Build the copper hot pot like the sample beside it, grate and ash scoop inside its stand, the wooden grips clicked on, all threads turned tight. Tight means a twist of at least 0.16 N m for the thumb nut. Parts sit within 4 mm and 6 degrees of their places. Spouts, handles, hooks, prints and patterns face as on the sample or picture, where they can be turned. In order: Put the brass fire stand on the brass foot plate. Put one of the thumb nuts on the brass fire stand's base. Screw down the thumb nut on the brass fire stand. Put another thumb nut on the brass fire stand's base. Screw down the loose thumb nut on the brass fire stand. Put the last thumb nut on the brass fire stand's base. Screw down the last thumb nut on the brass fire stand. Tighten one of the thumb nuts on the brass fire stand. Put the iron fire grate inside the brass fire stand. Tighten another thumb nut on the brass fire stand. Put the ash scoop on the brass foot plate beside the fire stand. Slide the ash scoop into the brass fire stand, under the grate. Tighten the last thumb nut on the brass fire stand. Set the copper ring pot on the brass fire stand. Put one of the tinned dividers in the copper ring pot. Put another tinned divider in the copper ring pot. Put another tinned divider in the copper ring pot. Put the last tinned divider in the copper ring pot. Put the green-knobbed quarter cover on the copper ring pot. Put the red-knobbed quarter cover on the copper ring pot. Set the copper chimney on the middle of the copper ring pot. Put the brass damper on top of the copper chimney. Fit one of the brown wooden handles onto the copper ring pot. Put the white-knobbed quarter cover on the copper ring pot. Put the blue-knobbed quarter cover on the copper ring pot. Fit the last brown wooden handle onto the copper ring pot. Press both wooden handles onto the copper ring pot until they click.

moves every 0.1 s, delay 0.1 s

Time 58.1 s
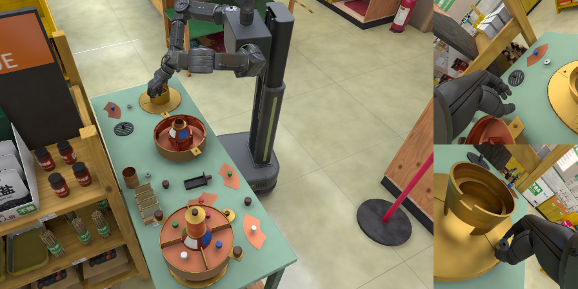C548 R432788627499600500406499466015t514520604i512557605m505538558r492534552l482535547e464712703 L437752562500600500593500537016t513475605i520446605m505447605r491466556l482467550e495673513

Rt486504500i512496500
Rt486507500i512494500
Rt493508500i506493500
Rt501509500i499491499
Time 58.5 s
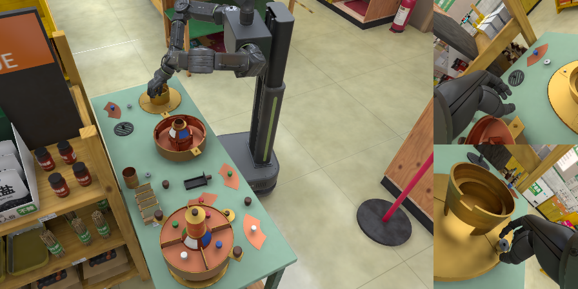C548 R432788627499600500406499466012t500522604i525555606m505538558r492534552l482535547e464712703 L437752562500600500593500537016t513475605i520446605m505447605r491466556l482467550e495673513

R501500500t508511499i495489498
Rt508510498i494490497
Rt509506500i495493498
Rt509506499i495494497
